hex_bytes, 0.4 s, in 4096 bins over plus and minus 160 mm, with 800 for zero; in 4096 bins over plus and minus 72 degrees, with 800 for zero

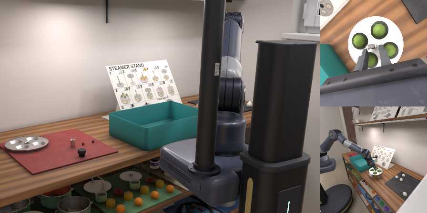R 280 429 1796, -17 91 38, 92 0 40, 28. Base. Camera 543, 1 26 97, 100 -3 0

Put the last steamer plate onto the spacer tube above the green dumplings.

75E4DF5FE800800800BE3800800800
